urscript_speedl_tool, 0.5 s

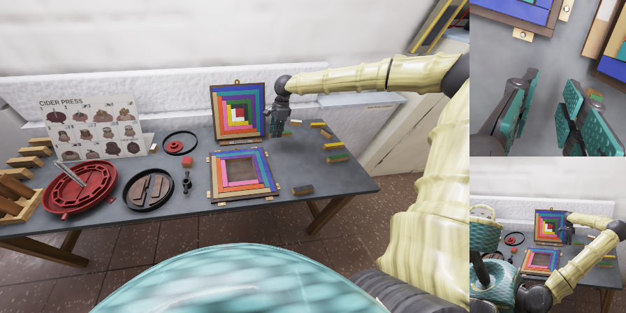R 208 537 671, 0 100 -6, -13 6 99, 30. Base. Camera 1347, 0 73 68, 100 0 0

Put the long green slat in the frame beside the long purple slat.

speedl(in_tool([-0.121, 0.144, 0.039, -0.09, 0.01, 0.00]), a=5)
rq_move(186)
set_base([0.000, 0.000, 0.000])
